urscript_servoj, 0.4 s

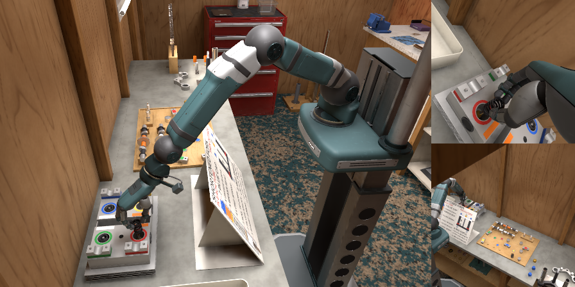R joints -21 54 84 5 0, 686 250 140, 0 0 -100, 94 35 0, 18, tips 15 31 124, 24 64 125, 6 63 125. Torso joints 759. Base. Camera 533 873 846, -8 -81 -58, -100 9 2
servoj([-0.3582, 0.9491, 1.4660, 0.0840, -0.0040])
rq_move(207)
set_thumb([0.015, 0.031, 0.124])
set_index([0.024, 0.064, 0.125])
set_middle([0.006, 0.063, 0.125])
set_torso([0.759])
set_base([0.000, 0.000, 0.0000])

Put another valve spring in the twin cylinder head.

servoj([-0.3577, 0.9688, 1.4621, 0.0674, -0.0038])
rq_move(247)
set_thumb([0.016, 0.042, 0.120])
set_index([0.023, 0.058, 0.124])
set_middle([0.006, 0.058, 0.123])
set_base([0.000, 0.000, 0.0005])
